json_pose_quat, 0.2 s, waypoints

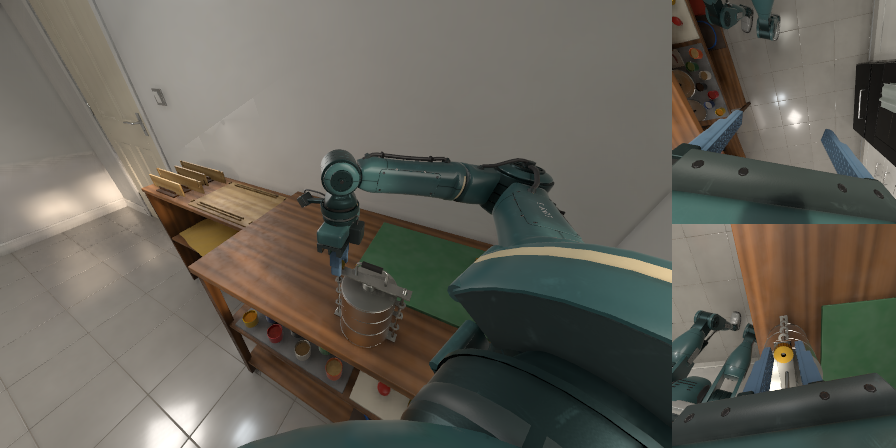R 364 -272 185, -1 0 -100, 51 -86 0, 31. L 388 309 334, 0 0 -100, 0 100 0, 110. Base. Head -38 36. Camera 98 -54 540, 64 -50 -59, -61 -79 0
{"right": {"position": [0.364, -0.272, 0.185], "rotation": [0.000, -0.965, -0.263, 0.007], "gripper": 0.031}, "left": {"position": [0.388, 0.309, 0.334], "rotation": [0.000, -0.001, 1.000, 0.000], "gripper": 0.110}, "base": [0.000, 0.000, 0.000], "head": [-0.662, 0.627]}

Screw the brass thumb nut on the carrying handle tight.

{"right": {"rotation": [-0.001, -0.944, -0.331, 0.007], "gripper": 0.000}}
